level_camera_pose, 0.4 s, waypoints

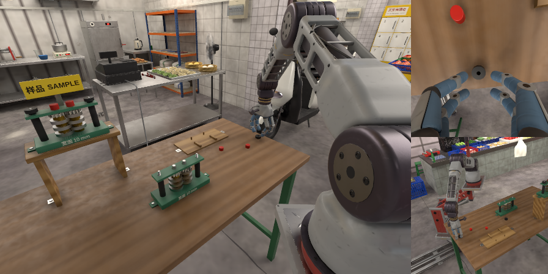R 273 478 912, 1 100 0, -56 0 83, 40, tips 19 -28 147, 18 28 146, -18 28 146, -18 -28 147. Base. Camera 516, -1 49 87, 100 2 0
R568620478501600500444500583040t500500500i500500500m500500500r500500500 B500500500

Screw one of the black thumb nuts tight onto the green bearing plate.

R568624478501600500451500587042t500499500i500501500m500501500r500498500
